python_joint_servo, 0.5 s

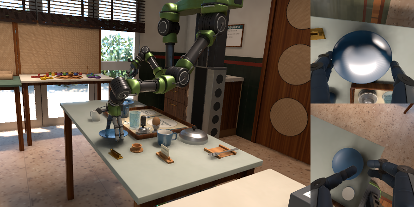R joints 78 -12 143 51 -112 90, 243 -507 207, 22 -37 -90, -86 -51 0, 20, tips 0 -19 129, 12 18 130, -12 18 130. L joints 10 36 55 40 -96 83, 669 255 49, 0 0 -100, 1 -100 0, 126, tips 0 76 145, 12 -73 146, -12 -73 146. Torso joints 666. Base. Camera 1058 1276 448, -50 -84 -23, -86 50 5
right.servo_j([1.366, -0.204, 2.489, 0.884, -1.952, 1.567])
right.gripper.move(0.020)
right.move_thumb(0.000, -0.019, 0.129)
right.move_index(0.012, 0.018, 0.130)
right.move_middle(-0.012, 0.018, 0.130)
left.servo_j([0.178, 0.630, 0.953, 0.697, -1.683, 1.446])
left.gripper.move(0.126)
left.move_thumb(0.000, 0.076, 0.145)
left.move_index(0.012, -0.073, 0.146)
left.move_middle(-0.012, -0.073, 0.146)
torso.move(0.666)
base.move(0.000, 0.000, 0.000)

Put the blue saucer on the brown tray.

right.move_index(0.012, 0.019, 0.130)
right.move_middle(-0.012, 0.019, 0.130)
left.servo_j([0.066, 0.604, 1.281, 0.753, -1.862, 1.674])
left.gripper.move(0.117)
left.move_thumb(0.000, 0.070, 0.147)
left.move_index(0.012, -0.067, 0.148)
left.move_middle(-0.012, -0.069, 0.148)
